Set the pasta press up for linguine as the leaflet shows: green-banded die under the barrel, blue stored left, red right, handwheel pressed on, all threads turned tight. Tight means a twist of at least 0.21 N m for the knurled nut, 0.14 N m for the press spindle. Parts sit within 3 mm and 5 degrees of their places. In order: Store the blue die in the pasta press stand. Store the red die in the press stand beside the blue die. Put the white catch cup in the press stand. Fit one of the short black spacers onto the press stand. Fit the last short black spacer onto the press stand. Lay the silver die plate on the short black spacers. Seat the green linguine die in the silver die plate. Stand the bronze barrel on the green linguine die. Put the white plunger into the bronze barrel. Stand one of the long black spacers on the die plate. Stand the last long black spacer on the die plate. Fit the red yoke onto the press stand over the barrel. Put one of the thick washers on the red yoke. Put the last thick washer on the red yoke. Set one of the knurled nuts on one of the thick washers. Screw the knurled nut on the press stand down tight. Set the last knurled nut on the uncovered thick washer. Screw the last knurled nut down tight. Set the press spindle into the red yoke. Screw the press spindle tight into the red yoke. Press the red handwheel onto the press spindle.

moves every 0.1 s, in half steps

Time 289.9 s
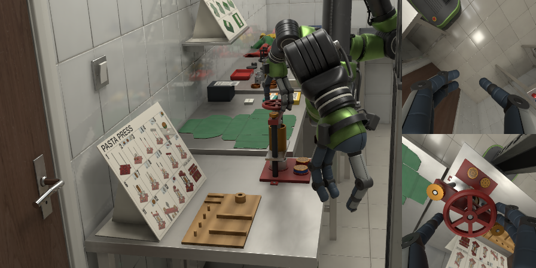C519 R550627693500600499543499410092t500445646i512554646m488555646e642584691 L547605467500600500549500413036t500527645i512474646m488474647e564590553

R501500502t500505500
Rt500505501i500494501m500493501
Rt500516500i500484501m500484501
Rt500527498i500475500m500476500
Rt500529497i500474499m500475499
Rt500530497m500475499
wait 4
R499500503
hold
hold
R499496503
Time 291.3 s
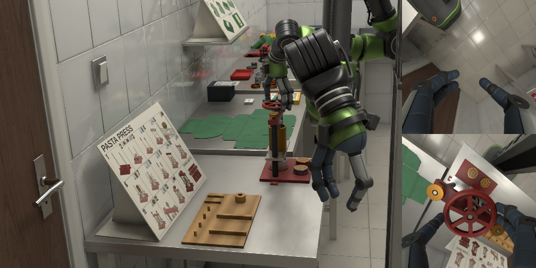C519 R550627693500600499543499410087t500449646i512553647m488553647e641584691 L547605467500600500549500413036t500527645i512474646m488474647e564590554

R499494503
R499492503
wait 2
Rt500522499i500480500m500481500
Rt500507500i500493500m500493500
Rt500499500i500501500m500501500
Rt500498500i500502500m500502500
Rt500497500i500503500m500503500
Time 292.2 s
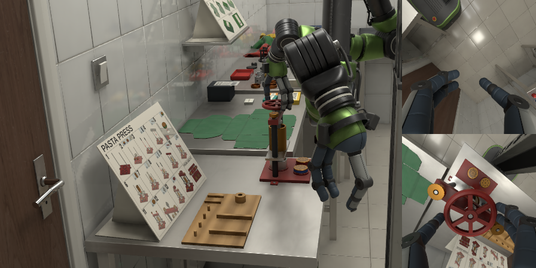C519 R549627693500600499543499410091t500447646i512555647m488556647e641584691 L547604467500600500549500413036t500527645i512474646m488474647e564590553

Rt500496500i500503500m500503500
Rt500486500i500512500m500512500
Rt500480500i500518500m500517500
Ri500515500
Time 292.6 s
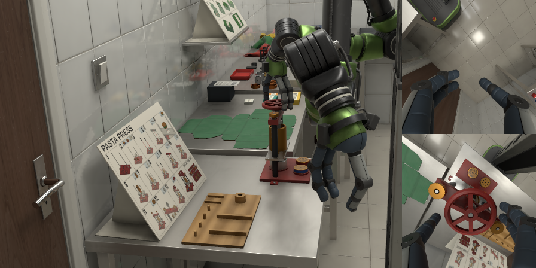C519 R549626693500600499543499410115t500435646i512566647m488567647e641584691 L547605467500600500549500413036t500527645i512474646m488474647e564590554

hold
Rt500497500
Rt500499500
hold
R501488502
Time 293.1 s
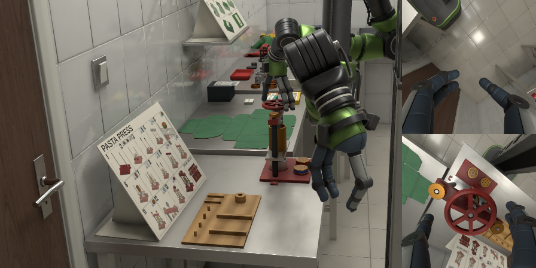C519 R549626693500600499543499410126t500425646i512574647m488574647e641584691 L547605467500600500549500413036t500527645i512474646m488474647e564590554

R501474502
R501460502500502500500
R503454507500506500500
R506456532497522499500
